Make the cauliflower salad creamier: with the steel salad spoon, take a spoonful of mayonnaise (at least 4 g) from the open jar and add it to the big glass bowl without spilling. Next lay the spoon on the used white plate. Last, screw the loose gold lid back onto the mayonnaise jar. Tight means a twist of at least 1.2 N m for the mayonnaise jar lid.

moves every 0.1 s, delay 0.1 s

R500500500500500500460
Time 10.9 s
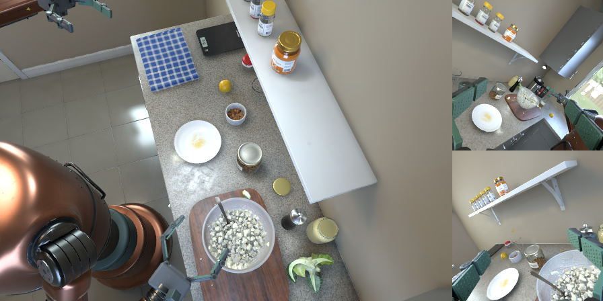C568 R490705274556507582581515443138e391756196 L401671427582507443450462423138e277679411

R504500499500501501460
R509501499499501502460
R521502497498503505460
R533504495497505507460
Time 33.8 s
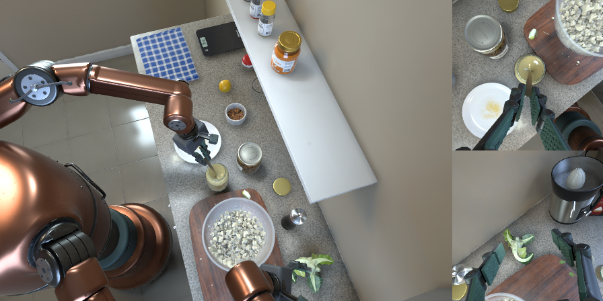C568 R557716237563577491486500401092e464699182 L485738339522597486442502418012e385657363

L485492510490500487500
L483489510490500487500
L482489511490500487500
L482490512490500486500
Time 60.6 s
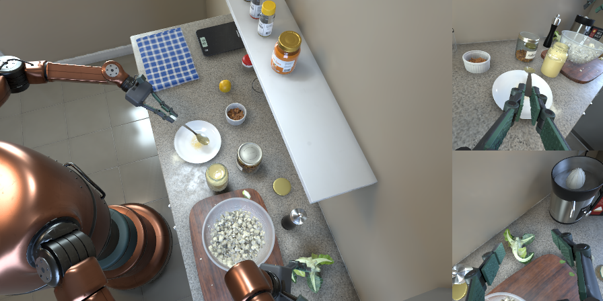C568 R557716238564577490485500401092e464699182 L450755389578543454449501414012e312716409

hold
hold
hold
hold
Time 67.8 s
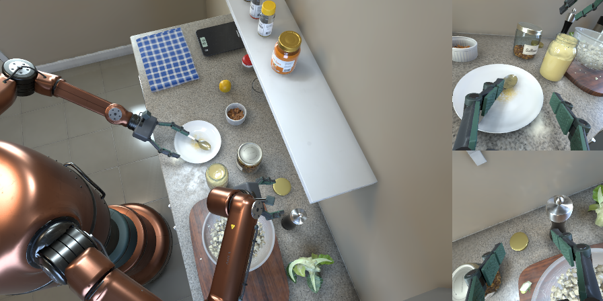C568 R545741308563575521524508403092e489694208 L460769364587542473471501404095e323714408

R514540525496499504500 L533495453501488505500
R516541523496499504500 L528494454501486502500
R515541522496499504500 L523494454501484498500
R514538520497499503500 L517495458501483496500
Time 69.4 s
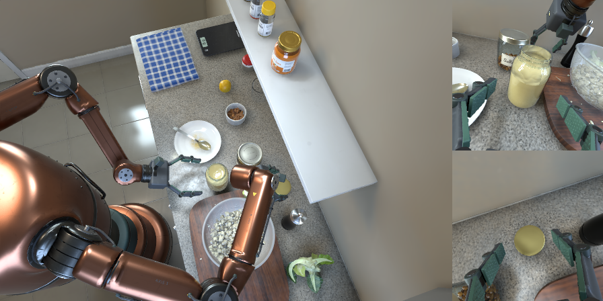C568 R555770325555582514525500403092e498709231 L478765331591541507508500400115e370695387

hold
hold
hold
hold
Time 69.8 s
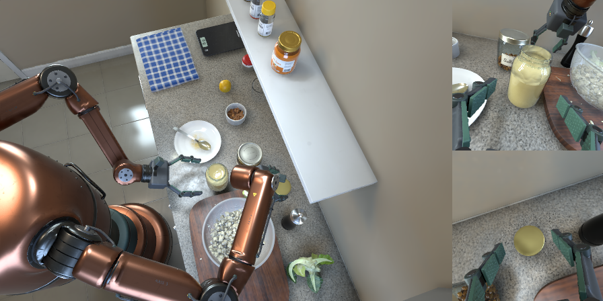C568 R555770325555582514525500403092e498708231 L478765331591541507508500400115e370695387

hold
hold
hold
hold
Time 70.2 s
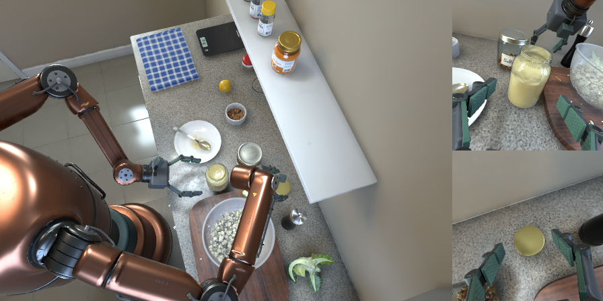C568 R555770325555582514525500403092e498708231 L478765331591541507508500400115e370695387

hold
hold
hold
hold
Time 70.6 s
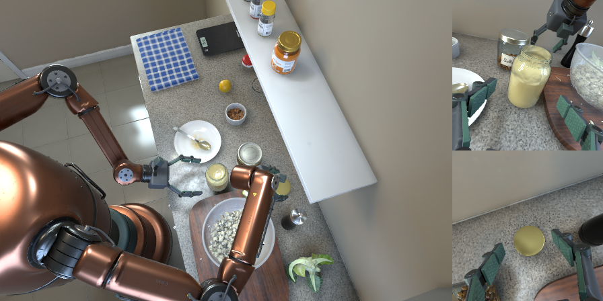C568 R555770325555582514525500403092e498708231 L478765331591541507508500400115e370695387

hold
hold
hold
hold
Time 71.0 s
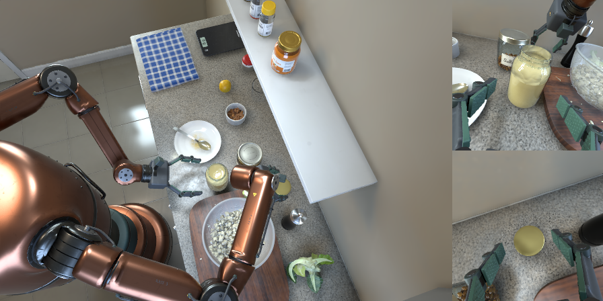C568 R555770325555582514525500403092e498708231 L478765331591541507508500400115e370695387

hold
hold
hold
hold
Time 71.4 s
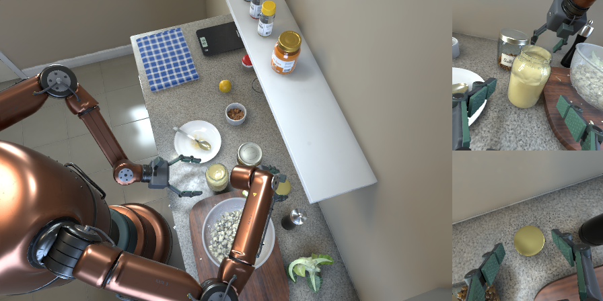C568 R555770325555582514525500403092e498708231 L478765331591541507508500400115e370695387

hold
hold
hold
hold
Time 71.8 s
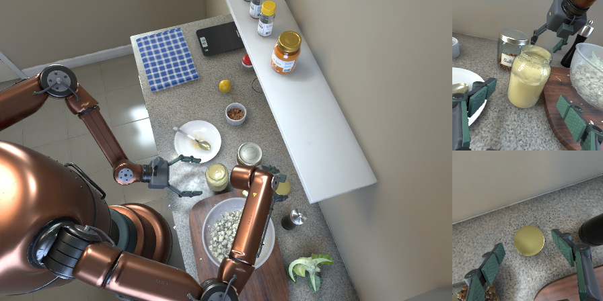C568 R555770325555582514525500403092e498708231 L478765331591541507508500400115e370695387

hold
hold
hold
hold
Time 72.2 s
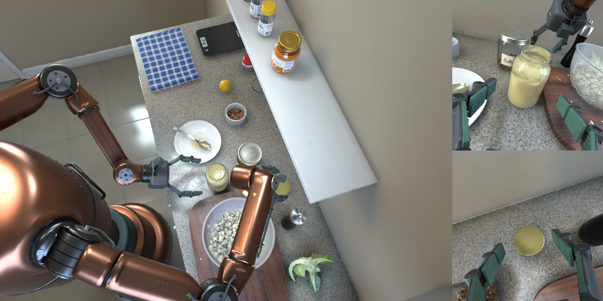C568 R555770325555582514525500403092e498708231 L478765331591541507508500400115e370695387

hold
hold
hold
hold
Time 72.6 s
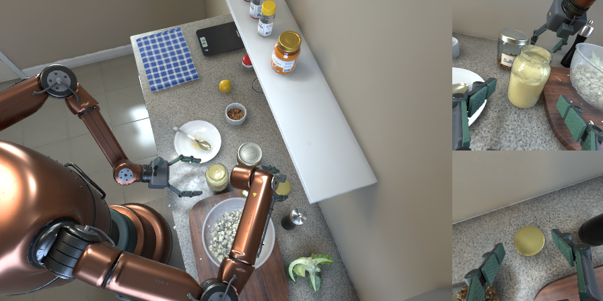C568 R555770325555582514525500403092e498708231 L478765331591541507508500400115e370695387

hold
hold
hold
hold
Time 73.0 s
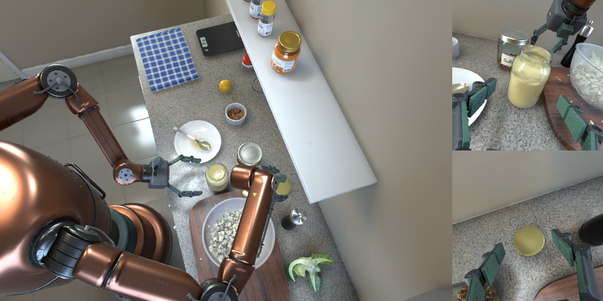C568 R555770325555582514525500403092e498708231 L478765331591541507508500400115e370695387

hold
hold
hold
hold
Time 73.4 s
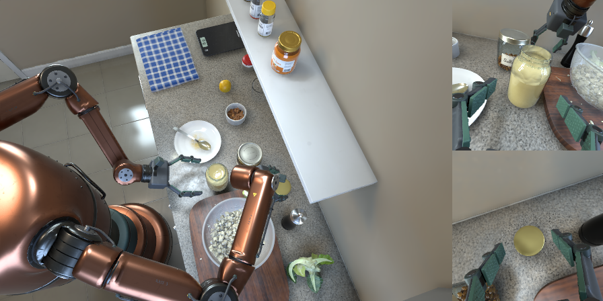C568 R555770325555582514525500403092e498708231 L478765331591541507508500400115e370695387

hold
hold
hold
hold
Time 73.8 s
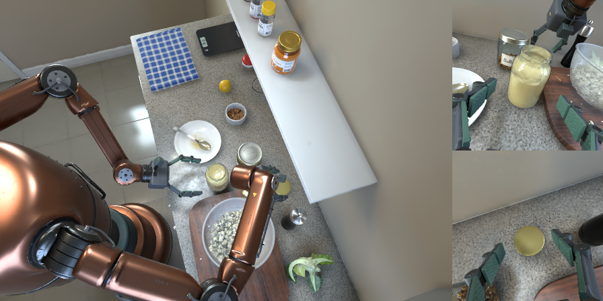C568 R555770325555582514525500403092e498708231 L478765331591541507508500400115e370695387

hold
hold
hold
hold
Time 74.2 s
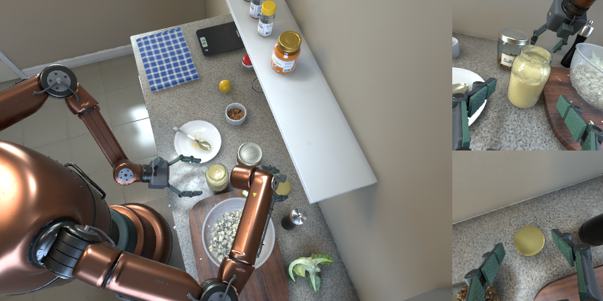C568 R555770325555582514525500403092e498708231 L478765331591541507508500400115e370695387

hold
hold
hold
hold
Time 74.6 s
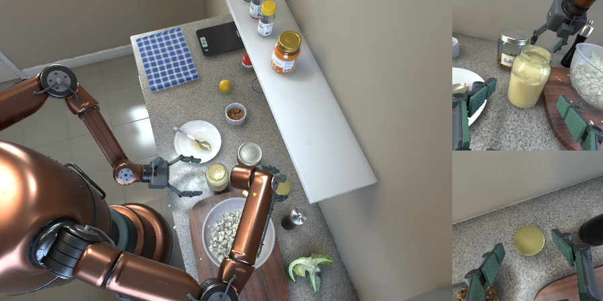C568 R555770325555582514525500403092e498708231 L478765331591541507508500400115e370695387

hold
hold
hold
hold
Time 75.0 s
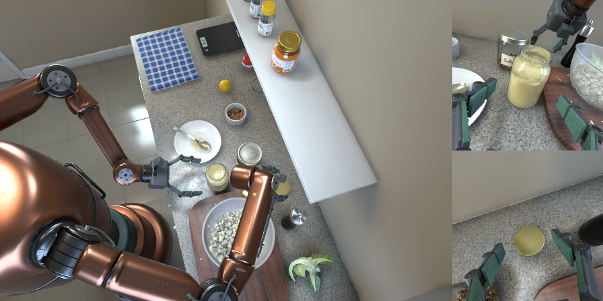C568 R555770325555582514525500403092e498708231 L478765331591541507508500400115e370695387

hold
hold
R500502500 L503501500
R501504501 L506503500
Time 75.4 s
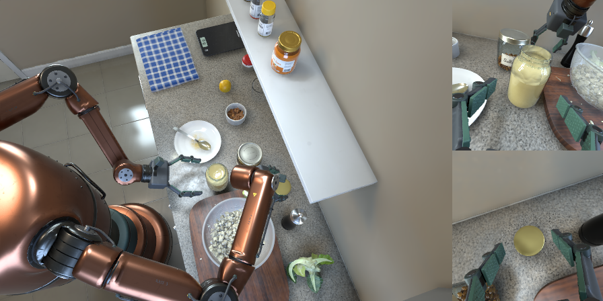C568 R555770325555582514525500403092e498708231 L478765331591541507508500400115e370695387

R503508501 L513505501
R505512502 L518508501
R507516502 L525511502
R508519502 L528513502
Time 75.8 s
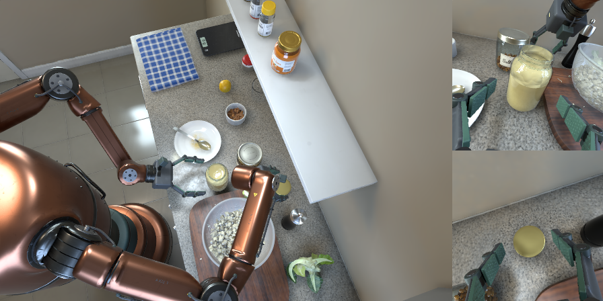C568 R556772326555582514525500403092e498710232 L482766331591541507508500400114e372696385

R508518502 L528512503
R507516502 L524510502
R505511502 L517507501
R503507501 L511505501
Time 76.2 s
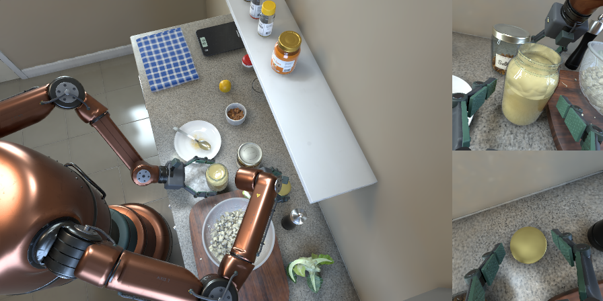C568 R559779326555582514525500403092e497714234 L492771332591541507508500400115e375701380

hold
hold
hold
R499500500500500499460 L499500501500500500460
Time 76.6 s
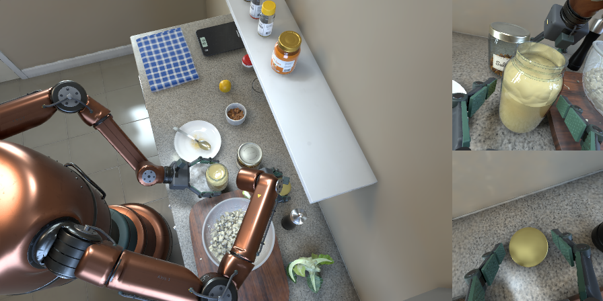C568 R560781327555582514525500403092e497715235 L495772332591541507508500400115e376703378

R500500500500500500460 L499500501500500500460
R500500500500500500460 L500500500500500500460
R500499500500500500460 L500499500500500500460
R499499500500500500460 L500499500500500500460
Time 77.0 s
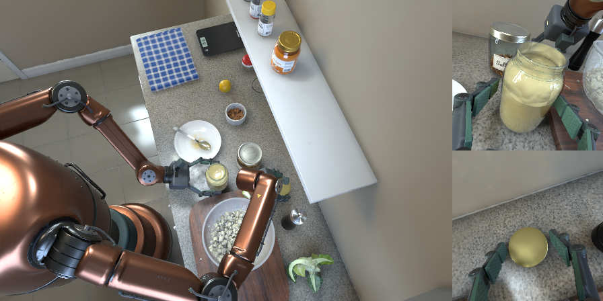C568 R560781326555582514525500403080e497715235 L495773332591541507508500400103e376703378

R499499500500500500460 L499499500500500499460
R499499500500500500490 L499500499500500499460
R500499500500500500490 L499500499500500500490
R499499500500500500490 L499500499500500500490
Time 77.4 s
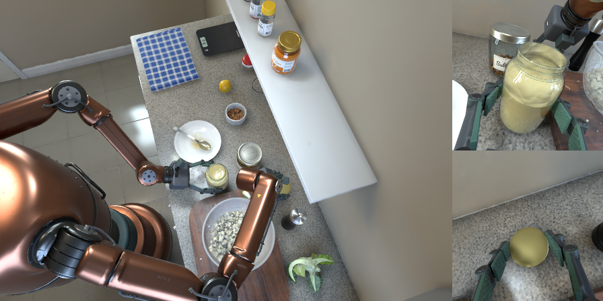C568 R560781327555582514525500403071e497715234 L495772332591541507508500400086e376703378

L499500499500500500490
R499499500
R499496500
R498492499
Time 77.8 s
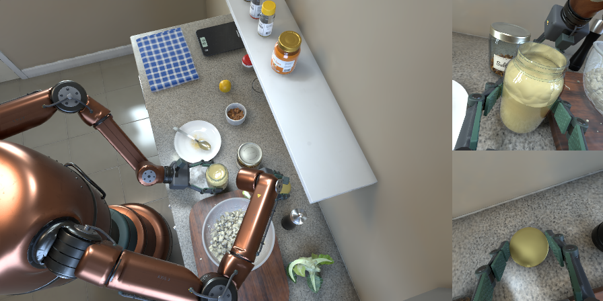C568 R560781327555582514525500403071e497715235 L495772332591541507508500400086e376703378

R495486499
R493481498
R492478498
R493478498
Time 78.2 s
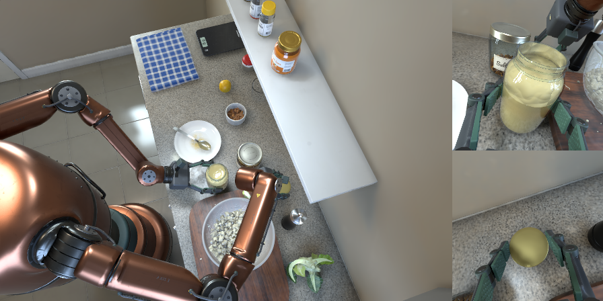C568 R559776326555582514525500403071e498712233 L495772332591541507508500400086e376703378

R494482498
R496487499
R497493499
hold
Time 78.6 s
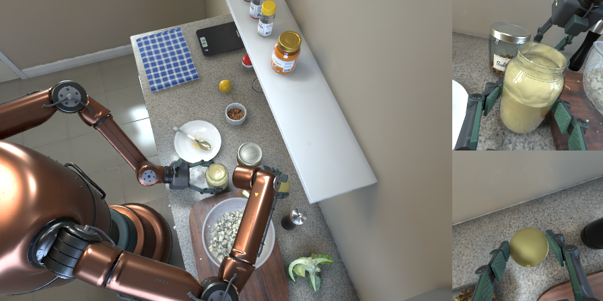C568 R557770326555582514525500403071e498709232 L495772332591541507508500400086e376703378

hold
hold
hold
hold
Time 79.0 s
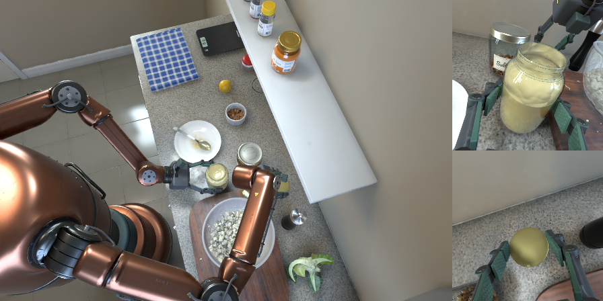C568 R557770325555582514525500403071e498708232 L495772332591541507508500400086e376703378

hold
hold
hold
hold
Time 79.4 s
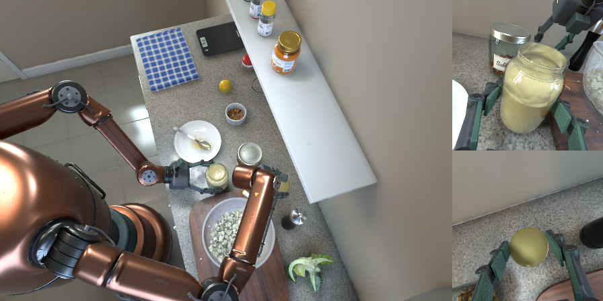C568 R557770325555582514525500403071e498708232 L495772332591541507508500400086e376703378

hold
hold
hold
hold
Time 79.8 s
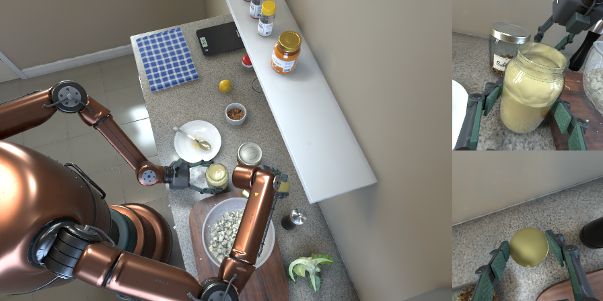C568 R557770325555582514525500403071e498708232 L495772332591541507508500400086e376703378

hold
hold
hold
hold
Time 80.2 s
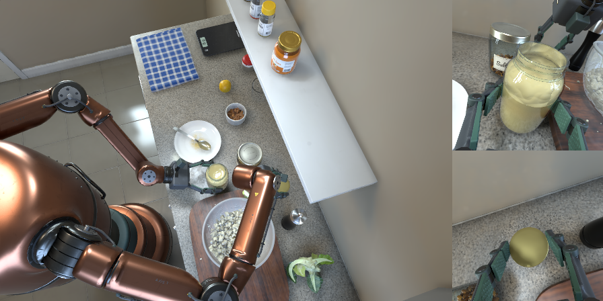C568 R557770325555582514525500403071e498708232 L495772332591541507508500400086e376703378

hold
hold
hold
hold
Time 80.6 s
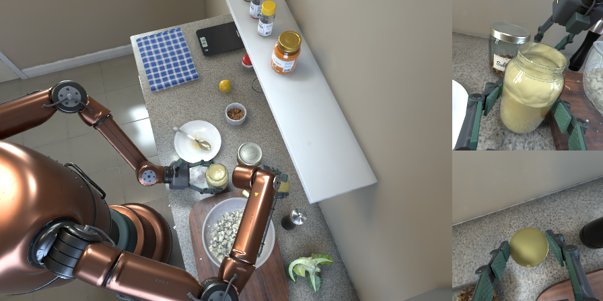C568 R557770325555582514525500403071e498708232 L495772332591541507508500400086e376703378

hold
hold
hold
hold
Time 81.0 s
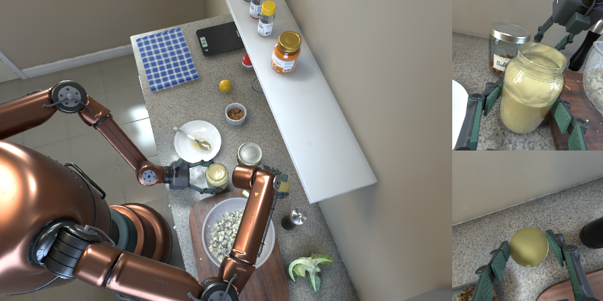C568 R557770325555582514525500403071e498708232 L495772332591541507508500400086e376703378

hold
hold
hold
hold
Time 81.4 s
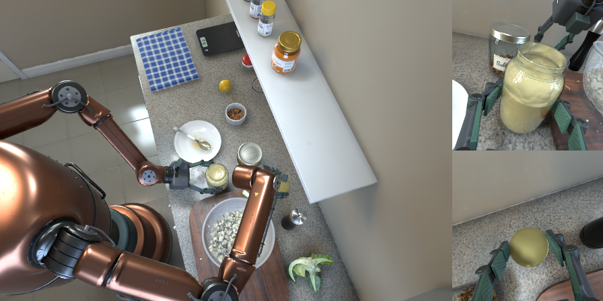C568 R557770325555582514525500403071e498708232 L495772332591541507508500400086e376703378

hold
hold
hold
hold
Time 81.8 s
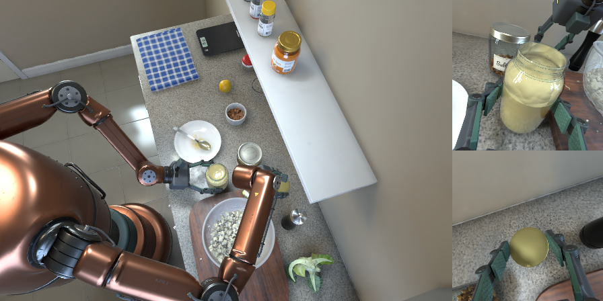C568 R557770325555582514525500403071e498708232 L495772332591541507508500400086e376703378

hold
hold
hold
hold
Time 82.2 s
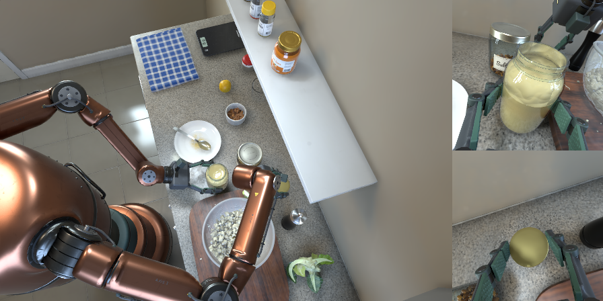C568 R557770325555582514525500403071e498708232 L495772332591541507508500400086e376703378

hold
hold
hold
hold
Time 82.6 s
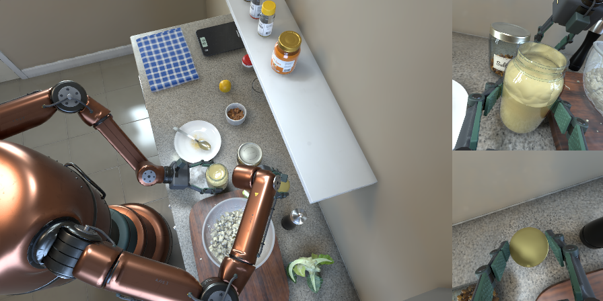C568 R557770325555582514525500403071e498708232 L495772332591541507508500400086e376703378

hold
hold
hold
hold
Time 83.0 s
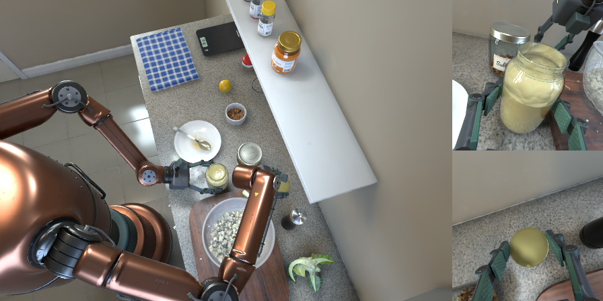C568 R557770325555582514525500403071e498708232 L495772332591541507508500400086e376703378

hold
hold
hold
hold
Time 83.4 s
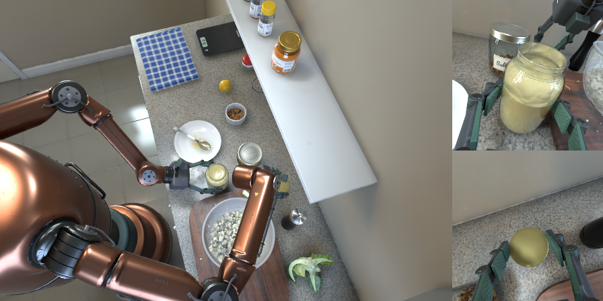C568 R557770325555582514525500403071e498708232 L495772332591541507508500400086e376703378

hold
hold
hold
hold
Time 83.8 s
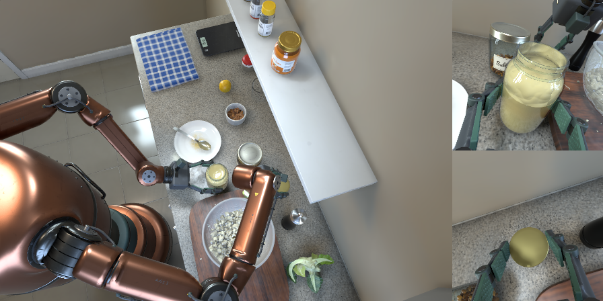C568 R557770325555582514525500403071e498708232 L495772332591541507508500400086e376703378

hold
hold
hold
hold
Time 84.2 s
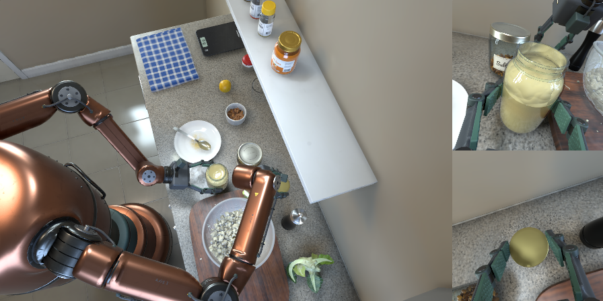C568 R557770325555582514525500403071e498708232 L495772332591541507508500400086e376703378

hold
hold
hold
hold
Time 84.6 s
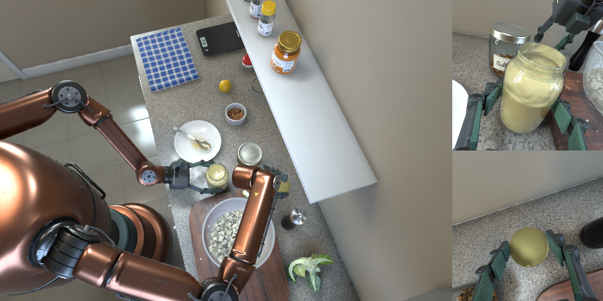C568 R557770325555582514525500403071e498708232 L495772332591541507508500400086e376703378

hold
hold
hold
hold
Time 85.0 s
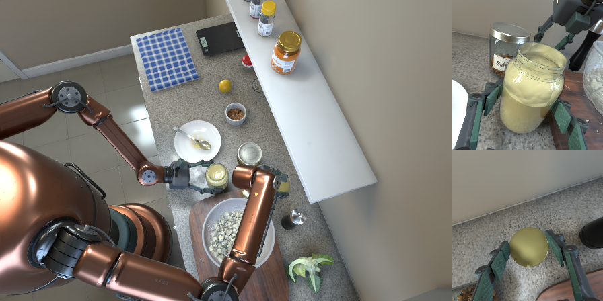C568 R557770325555582514525500403071e498708232 L495772332591541507508500400086e376703378

hold
hold
hold
hold
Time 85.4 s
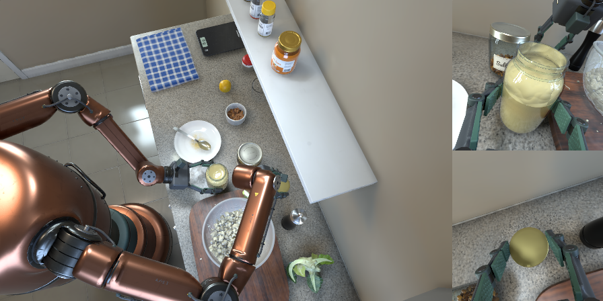C568 R557770325555582514525500403071e498708232 L495772332591541507508500400086e376703378

hold
hold
hold
hold
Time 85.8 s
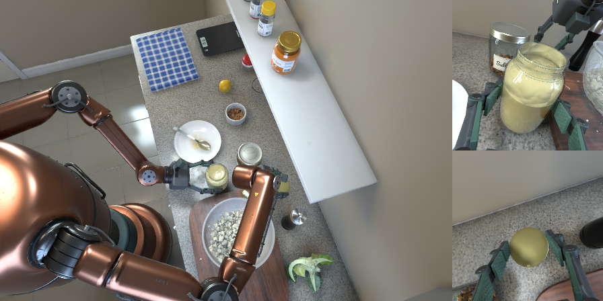C568 R557770325555582514525500403071e498708232 L495772332591541507508500400086e376703378

hold
hold
hold
hold
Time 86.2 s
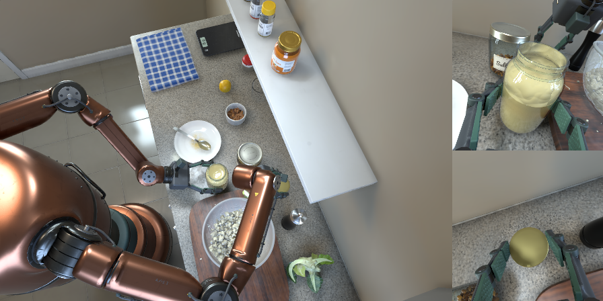C568 R557770325555582514525500403071e498708232 L495772332591541507508500400086e376703378

hold
hold
hold
hold
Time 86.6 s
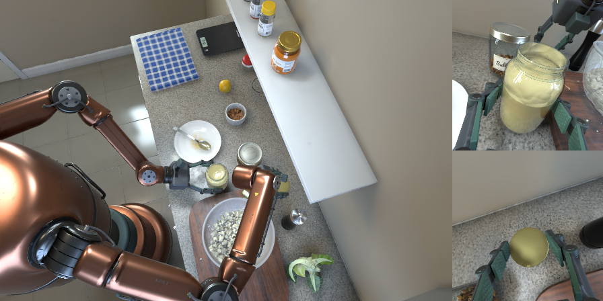C568 R557770325555582514525500403071e498708232 L495772332591541507508500400086e376703378

hold
hold
hold
hold
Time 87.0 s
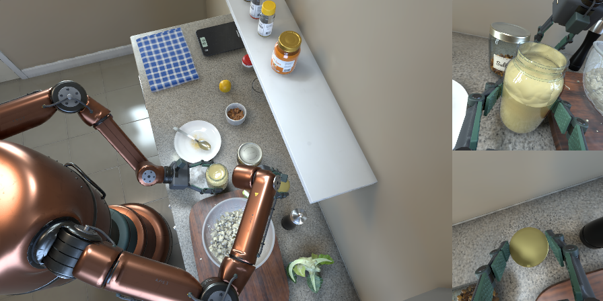C568 R557770325555582514525500403071e498708232 L495772332591541507508500400086e376703378

hold
hold
hold
hold
